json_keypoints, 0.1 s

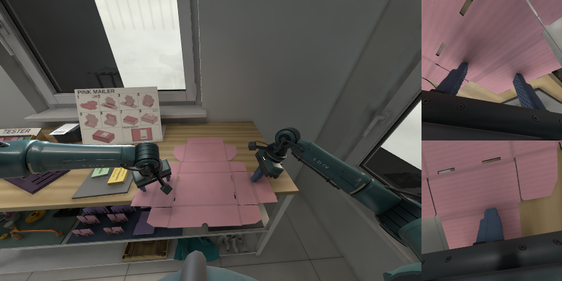R 471 -217 757, 2 35 -94, 100 -3 1, 0. L 484 170 758, 32 16 -93, -45 89 0, 80. Base. Camera 116 -8 1205, 82 -7 -57, -9 -100 0
{"right": {"points": [468.5, -258.0, 870.0, 460.6, -216.2, 757.4, 480.6, -216.9, 757.5]}, "left": {"points": [445.7, 151.2, 869.6, 461.5, 214.9, 757.4, 506.7, 125.9, 757.6]}, "base": [0.0, 0.0, 0.000]}

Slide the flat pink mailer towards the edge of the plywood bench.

{"right": {"points": [469.9, -261.3, 883.2, 461.6, -217.4, 771.4, 481.5, -218.2, 771.3]}, "left": {"points": [440.2, 150.5, 881.8, 457.0, 213.0, 769.1, 500.7, 123.1, 770.0]}, "base": [0.0, 0.1, 0.000]}
